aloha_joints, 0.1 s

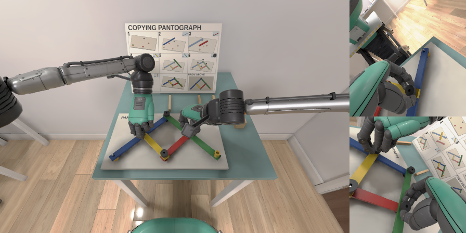R joints 104 49 -111 126 49 -51 60, 439 -52 58, -1 0 -100, 83 56 -1, 15, tips 15 33 123, 23 64 125, 5 63 124, -10 43 56, -22 41 51. L joints 94 29 -97 81 115 -104 -131, 440 117 59, -1 -1 -100, 100 -9 -1, 17, tips 15 -29 124, 24 -61 126, 6 -62 125, -10 -43 56, -22 -41 51. Torso joints 209. Base. Head 0 40. Camera 156 -1 473, 64 0 -77, 0 -100 0
[1.646, 0.500, -1.700, 1.414, 2.007, -1.820, -2.290, 0.18, 0.015, -0.029, 0.124, 0.024, -0.061, 0.126, 0.006, -0.062, 0.125, -0.010, -0.043, 0.056, -0.022, -0.041, 0.051, 1.817, 0.851, -1.944, 2.208, 0.862, -0.888, 1.050, 0.16, 0.015, 0.033, 0.123, 0.023, 0.064, 0.125, 0.005, 0.063, 0.124, -0.010, 0.043, 0.056, -0.022, 0.041, 0.051, 0.209, 0.000, 0.000, 0.000, 0.001, 0.705]

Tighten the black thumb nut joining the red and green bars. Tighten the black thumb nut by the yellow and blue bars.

[1.734, 0.406, -1.824, 1.461, 1.892, -1.890, -2.661, 0.03, 0.015, -0.037, 0.122, 0.023, -0.056, 0.124, 0.006, -0.059, 0.124, -0.010, -0.043, 0.056, -0.021, -0.041, 0.052, 1.748, 0.723, -1.879, 2.224, 0.729, -1.272, 1.573, 0.01, 0.018, 0.057, 0.114, 0.021, 0.049, 0.120, 0.005, 0.049, 0.118, -0.010, 0.043, 0.056, -0.021, 0.041, 0.051, 0.209, 0.000, 0.000, 0.000, 0.001, 0.705]
